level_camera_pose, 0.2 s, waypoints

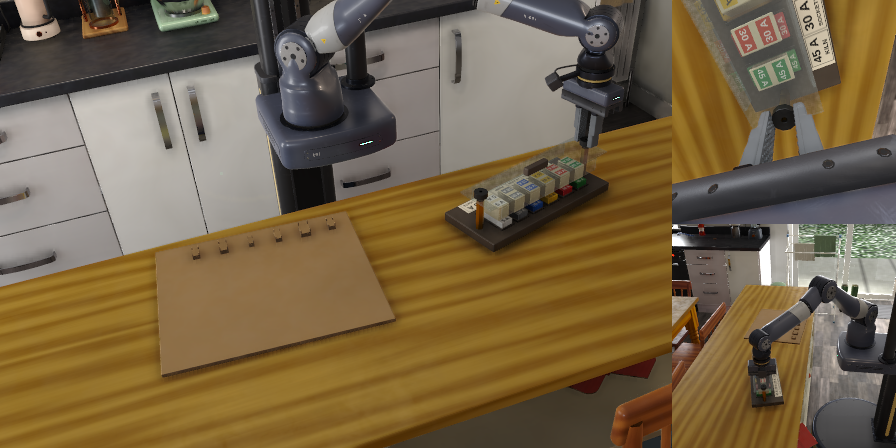R 435 715 1225, 0 100 -1, -50 1 87, 23. Base. Camera 823, -5 58 81, 100 9 0
R609679556500600499450501587023 B500500500

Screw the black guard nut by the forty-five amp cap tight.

R609679556500600499461500592000
